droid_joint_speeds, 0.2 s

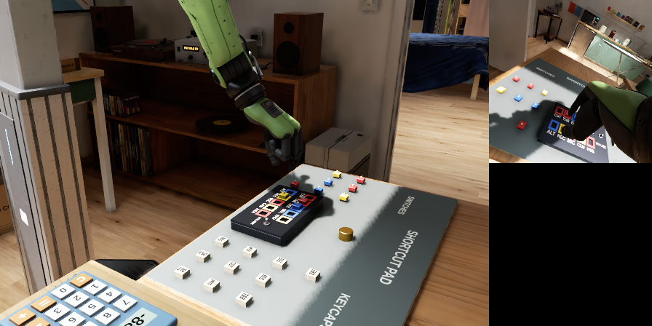R joints -59 68 106 -55 141, 196 -535 107, 13 2 -99, 16 -99 0, 12, tips 15 27 125, 15 66 126, 6 44 74, -10 40 66. Torso joints 797. Base. Camera -452 -1083 445, 65 66 -37, 72 -70 0

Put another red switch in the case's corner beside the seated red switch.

[1.01, -0.61, -0.41, -0.09, -1.06, 0.87, 0.000, 0.000, 0.000, 0.000, 0.000, 0.000, 0.000, 0.000, 0.000, 0.000, 0.000, 0.000, 0.000, 0.000, 0.000, 0.00]
